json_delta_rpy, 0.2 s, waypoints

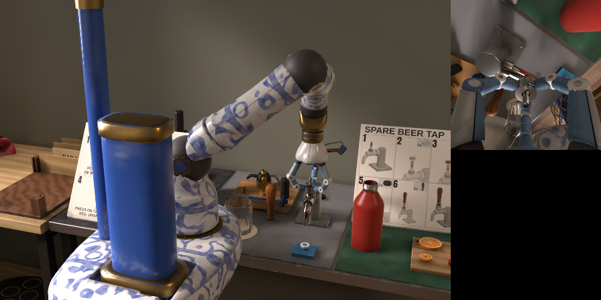R 413 -214 128, 0 0 -100, -100 -3 0, 28, tips 0 -22 132, 19 11 131, -19 11 132. Base. Camera -1066 -548 786, 87 35 -34, 37 -93 -1

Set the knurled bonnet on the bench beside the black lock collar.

{"arm": {"position": {"x": 0.0, "y": 0.0, "z": 3.8}, "rotation": {"roll": 0.0, "pitch": 0.0, "yaw": -0.2}, "grip": 0.10, "thumb": {"thumb_x": 0.0, "thumb_y": 4.2, "thumb_z": -1.9}, "index": {"index_x": -7.6, "index_y": -3.2, "index_z": -4.0}, "middle": {"middle_x": 7.3, "middle_y": -4.5, "middle_z": -4.1}}, "base": {"forward": 0.0, "left": 0.1, "turn_left": 0.0}}
